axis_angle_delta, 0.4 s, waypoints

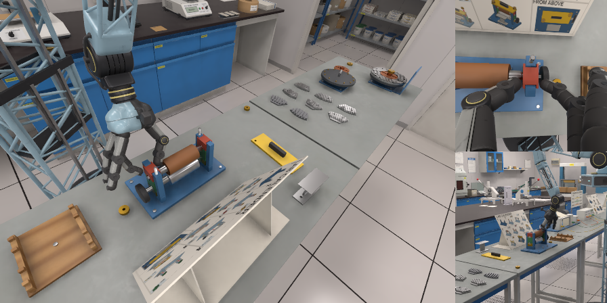R 442 -206 145, 33 -32 -89, -58 -81 8, 33, tips 0 -29 175, 30 106 172, 0 27 178, -30 101 173. Camera 700 -562 626, -8 70 -71, 97 20 9

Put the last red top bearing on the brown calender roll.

position: -0.8 1.1 2.8; gripper: 3.4; thumb: 0.0 -0.1 0.0; index: 0.0 1.4 -1.0; middle: 0.0 0.1 0.0; ring: 0.0 1.7 -1.0
